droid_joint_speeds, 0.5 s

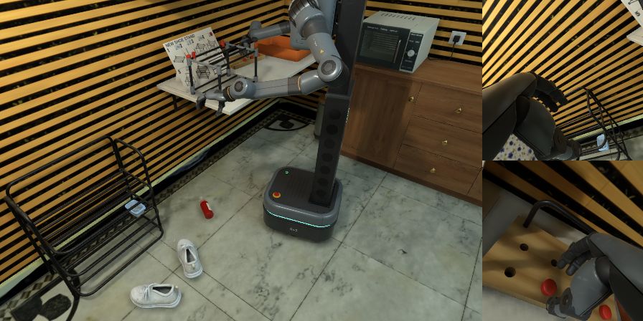R joints 15 50 -25 72 24 -48 56, 597 -523 873, 0 0 -100, 82 -57 0, 46, tips 17 15 123, 26 78 125, 6 78 125, -15 78 121. L joints -47 47 3 123 6 -12 39, 398 418 955, 40 -1 -92, -92 1 -40, 60, tips 17 -9 124, 27 -85 125, 6 -85 125, -16 -85 121. Torso joints 784. Base. Camera -220 1557 1642, 31 -74 -60, -93 -37 -2

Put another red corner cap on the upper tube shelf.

[0.04, -0.11, -0.05, -0.20, -0.07, 0.14, 0.00, 0.52, 0.000, 0.000, 0.000, 0.000, 0.000, 0.000, 0.000, 0.000, 0.000, 0.000, 0.000, 0.000, 0.00, 0.00, 0.00, 0.00, 0.00, 0.00, 0.00, 0.37, 0.000, 0.000, 0.000, 0.000, 0.000, 0.000, 0.000, 0.000, 0.000, 0.000, 0.000, 0.000, 0.000, 0.000, 0.000, 0.000]
